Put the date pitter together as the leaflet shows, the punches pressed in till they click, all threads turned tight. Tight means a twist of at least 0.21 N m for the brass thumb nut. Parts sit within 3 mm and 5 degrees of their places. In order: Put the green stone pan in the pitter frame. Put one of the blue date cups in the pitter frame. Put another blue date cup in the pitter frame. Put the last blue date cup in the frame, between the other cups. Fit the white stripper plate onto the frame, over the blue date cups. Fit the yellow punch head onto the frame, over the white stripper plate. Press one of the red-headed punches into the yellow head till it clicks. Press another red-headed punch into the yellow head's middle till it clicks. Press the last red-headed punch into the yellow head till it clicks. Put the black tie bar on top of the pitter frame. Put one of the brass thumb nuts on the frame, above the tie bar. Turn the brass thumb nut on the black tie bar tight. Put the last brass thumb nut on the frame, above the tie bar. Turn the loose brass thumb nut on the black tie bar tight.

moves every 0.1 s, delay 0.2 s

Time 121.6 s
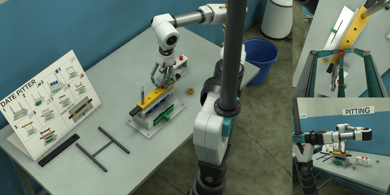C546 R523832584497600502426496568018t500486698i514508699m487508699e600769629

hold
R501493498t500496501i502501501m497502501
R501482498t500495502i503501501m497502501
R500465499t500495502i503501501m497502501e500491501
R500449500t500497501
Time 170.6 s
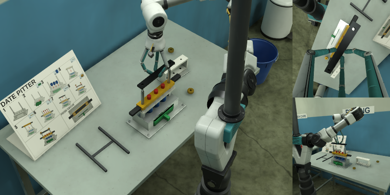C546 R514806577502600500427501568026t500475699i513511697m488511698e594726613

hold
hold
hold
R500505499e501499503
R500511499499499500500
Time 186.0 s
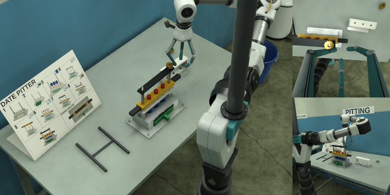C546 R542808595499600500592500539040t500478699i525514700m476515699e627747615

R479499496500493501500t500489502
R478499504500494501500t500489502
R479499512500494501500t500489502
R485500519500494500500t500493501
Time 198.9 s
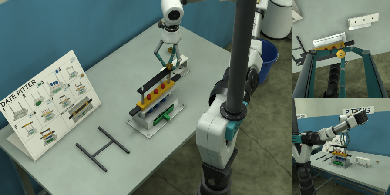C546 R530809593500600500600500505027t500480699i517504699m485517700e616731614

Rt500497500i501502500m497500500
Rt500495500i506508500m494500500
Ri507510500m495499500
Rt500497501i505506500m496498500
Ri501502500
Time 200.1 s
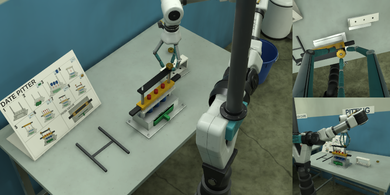C546 R530809593500600500600500505042t500472700i524514699m476514700e616731614

R504485535500498500500
R505501550500497500500
R505516556500495500500
R506527557501495500500e509530508
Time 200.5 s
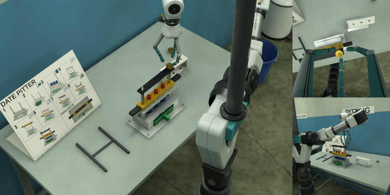C546 R531803597500600500600500506043t500472700i524514699m476514700e618732613

R506532556501495500500e507530508
R506534555501496500500
R506534555501496500500
R506535555501496500500
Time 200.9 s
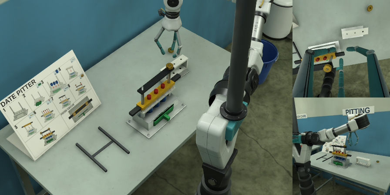C546 R532810616500600500599500511043t500472700i524514699m476514700e621740615

R505534555501496500500
R505535555501496500500
R505534555501496500500
R505534555501496500500
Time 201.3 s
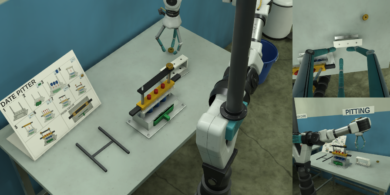C546 R534822635500600499599500516043t500472700i524514699m476514700e621745617

R506534555502496500500
R506534555502496500500
R506534555501495501500
R505535555501495501500e471513509
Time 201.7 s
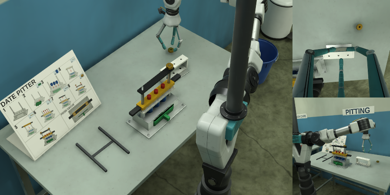C546 R535834653500600499598500520043t500472700i524514699m476514700e616746619

R505536554501494501500e468519510
R505539550
R505540544
R503537532e466517506
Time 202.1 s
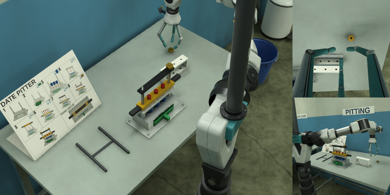C546 R536846672500600499597500525043t500472700i524514699m476514700e607749621

R502532520e473513504
R501520509e481507502
Re491505501
R501501500501500500500
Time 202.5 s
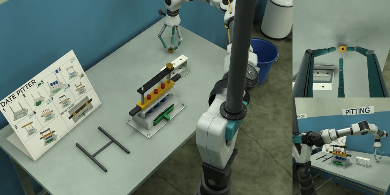C546 R537859685500600499596500528043t500472700i524514699m476514700e597755623

hold
hold
hold
hold
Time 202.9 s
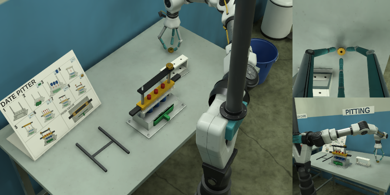C546 R537862686500600500596500528043t500472700i524514699m476514700e595755624

hold
hold
R501498497
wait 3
R501502498
R502506497
R502509497e494506501
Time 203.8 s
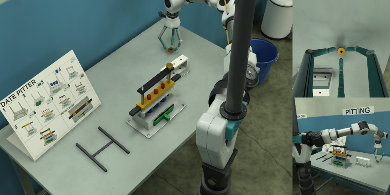C546 R538862686500600500596500528043t500472700i524514699m476514700e595755624

R502509497500499500500e493504501
R501509497
R501508498
R501505498
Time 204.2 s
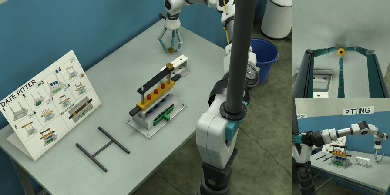C546 R538865685500600500596500528043t500472700i524514699m476514700e594755624

hold
hold
hold
Rt500506500i495497500m505497500
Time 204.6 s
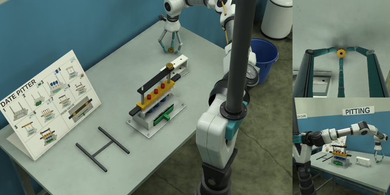C546 R538867685500600500596500529043t500472700i524514699m476514700e593756624

Rt500511500i491495500m509495500
Rt500505499i495497499m506497499
Rt500501500i499500500m501499500
Rt500504499i497498499m504498499
Rt500509498i491495497m509495497
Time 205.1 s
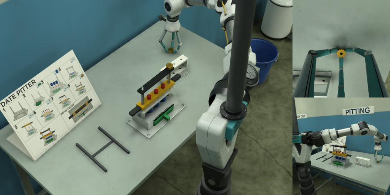C546 R538867685500600500596500529030t500479700i519511700m482511700e593756624

Rt500510497i488493496m512493496
hold
Rt500505499i492495498m507496498
hold
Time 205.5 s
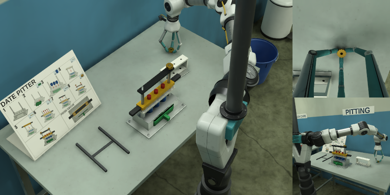C546 R538867685500600500596500529027t500481699i518511699m483510699e593756624

hold
R501487498
R500474497
R499455493
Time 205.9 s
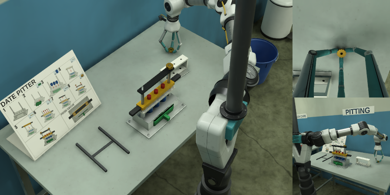C546 R538867685500600500596500529028t500480699i518511699m483510699e593756624

R497442486
R494437476t500507498i491494497m508496498
R491438465t500508498i489493497m509495497
R488446454500496499500m511495497
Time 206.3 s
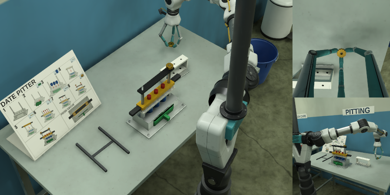C546 R537854683500600500596500528028t500480699i518511699m483510699e597750623

R485453446500492499500
R483462440500489499500i488493496
R482468436499490500500m510494497
R482471434499491500500
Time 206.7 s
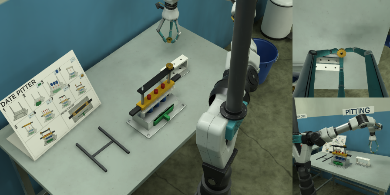C546 R533837669500600501594500533027t500481699i519511700m484510699e604739619

R481472434499492500500e507486493
R481472434499492500500e502487494
R481473434499492500500
R481473434499492500500
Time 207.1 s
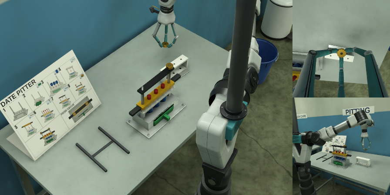C546 R527827648500600501590500543027t500481699i518511699m483510699e608732616

R481473434500492500500
R481473434500492500500
R481473434500492500500
R481473434499492500500
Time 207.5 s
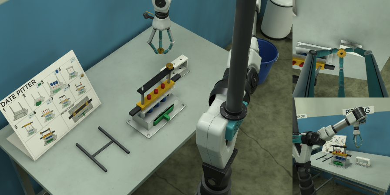C546 R521819627500600501586499551027t500481699i518511699m483510699e607726613

R481473434499492500500
R481473434499492500500
R481473434499491500500
R481473434499491500500
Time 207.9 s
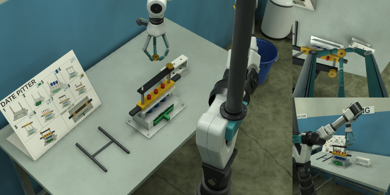C546 R515811606500600501581499559027t500481699i518511699m483510699e602717609

R481473434499491500500e476480486
R481474433499490500500e474489491
R481475434499489500500e471496496
R482478438500491500500e469503501
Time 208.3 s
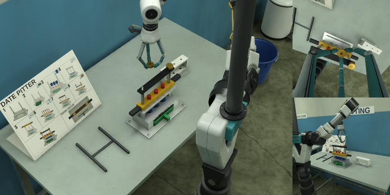C546 R508802584500600501574499567027t500481699i518511699m483510699e594708603

R484482444500494501500e469506502
R488491457e475508504
R492498470e482509505
R496502484
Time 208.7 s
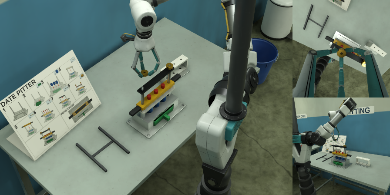C546 R502796565500600501568499574027t500481699i518511699m483510699e583707601

R499501492499500500500
hold
hold
hold
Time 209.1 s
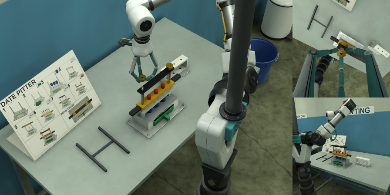C546 R501796559500600501567500574027t500481699i518511699m483510699e578708601

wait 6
R500500499m509495497
hold
hold
R500506498
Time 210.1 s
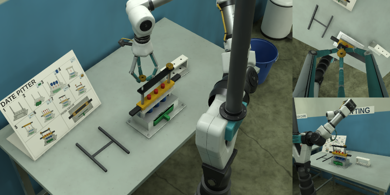C546 R501796559500600500567500574027t500481699i518511699m483510699e578709602

R500512498
R501519498
R501520498
R501519497e495511507
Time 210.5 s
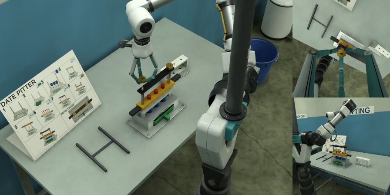C546 R501799559500600500567500574027t500481699i518511699m483510699e577709602

R501516497e495513509
R500510498
hold
hold
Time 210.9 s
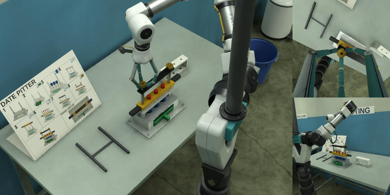C546 R501805559500600500567500574027t500481699i518511699m483510699e575711603

R501499498
hold
hold
R501503499
R501507498500503499500
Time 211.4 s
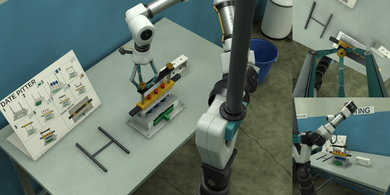C546 R501806559500600500567500574027t500481699i518511699m483510699e575713604

R501507498500522499500e497508505
R501504498500545500500e499504502
R501500498500563500500t501508498i487495496m508496498e501505504
R501500499500571500500e503500501
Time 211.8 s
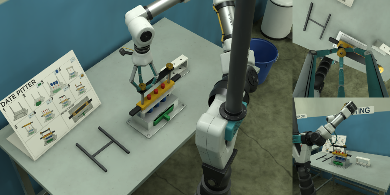C546 R501808559500600500575500566027t500480699i519510699m484510699e574713604

R501500499500573500500e502503503
R501500499500574500500e502502501
R502500498500574500500t501508498i486496496m508494498e502504503
R502500498500570500500
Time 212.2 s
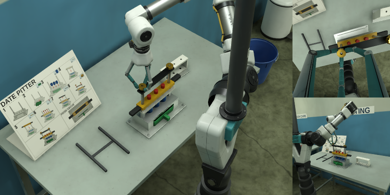C546 R501808559500600500600500494027t500480699i518510699m484510699e574713605

R502500498500550500500e502498499
R502500498500528499500
hold
hold
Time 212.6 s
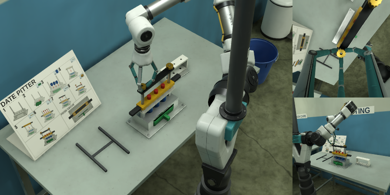C546 R501808559500600500572500431027t500479700i517510699m483509700e575712604

R502500498500501500500
hold
hold
hold
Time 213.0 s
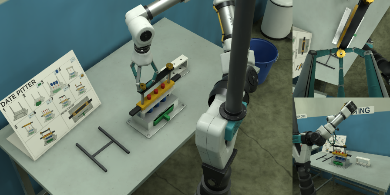C546 R501808559500600499568500427027t500479700i517510699m483509700e574712604

R501499498
hold
hold
R501499498
R501499498500500500500
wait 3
Rt500506498i491497497m507497497
Rt500502499i497499499m502499499
Rt500499500i501500500m499500500
Rt500499500i501501500m499501500
Rt500498500i502501500m498501500
R500499499t500498500i502502500m498502500
Rt500494500i505503500m494504500
Rt500495500
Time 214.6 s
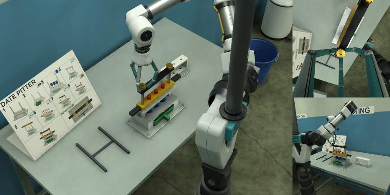C546 R501808559500600499568500426031t500477700i519511699m481510700e575712604

hold
Rm499501500
R503499498500499500500i501501501
R513499496501495500500
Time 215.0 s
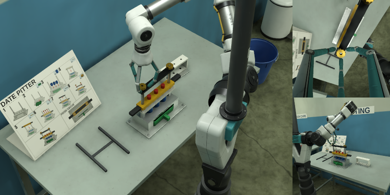C546 R501808559500600499568499426043t500471700i523514699m475514700e575712604

R523499494501491500500i501500500
R528499493501489500500
R526499491501488499500
R521499488500488499500t500506499
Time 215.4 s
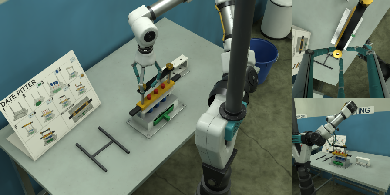C546 R506808559500600500573500432047t500466700i525514699m475514700e579712605

R516499483500487499500t500509499
R507499479500487500500t500510498e497503502
R498499477500487500500
R488499482500487500500t500503499
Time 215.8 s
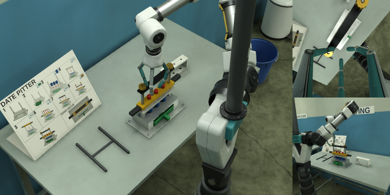C546 R512808557500600501580500441045t500470700i525514699m475514700e581713605

R483499491500487499500t500498500
R482499500500487500500t500497501
R483499507500487500500t500494501
R486499515500488501500t500493502
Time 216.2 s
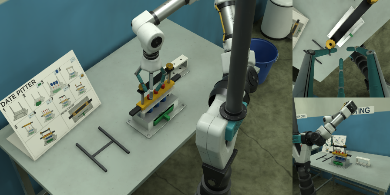C546 R509808551501600501588500453040t500477698i525514699m475514700e576712604

R491499520500488500500t500491502
R498500524500488500500t500491502
R507500527500489500500t500492501
R515500522500489500500e522516514
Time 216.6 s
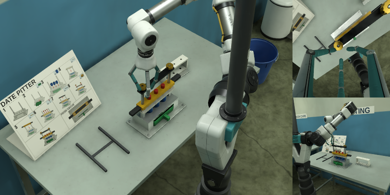C546 R504808554500600500594500467045t500470700i525514699m475514700e574714605

R520499514500488500500t500503500
R521499505501488500500t500506499
R520499497501488500500t500509499
R519499489501488500500t500510498
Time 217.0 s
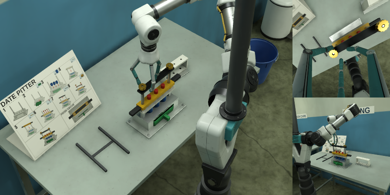C546 R508808562500600500598500480050t500463701i525514699m475514700e580719609

R515498482500487500500t500511498
R505498477500486500500t500509499
R494498477500486500500t500503500
R486500485500487499500t500498500
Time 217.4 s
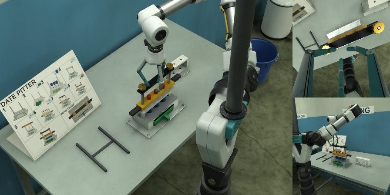C546 R514808560499600500600501493042t500474699i525514699m475514700e584720611

R482500493500488499500t500496500
R481499501500488500500t500495501e488507503
R481499508500488501500t500493502
R484499515500488501500t500493502
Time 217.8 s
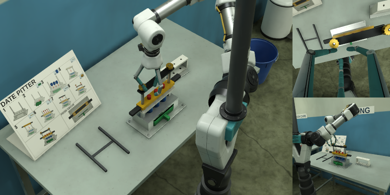C546 R510808555501600501600499508041t500477698i525514699m475514700e578718608

R489499521500488500500t500493501
R497500525500488500500t500497500
R505500524500488500500t500501499
R512499519501488500500t500504499
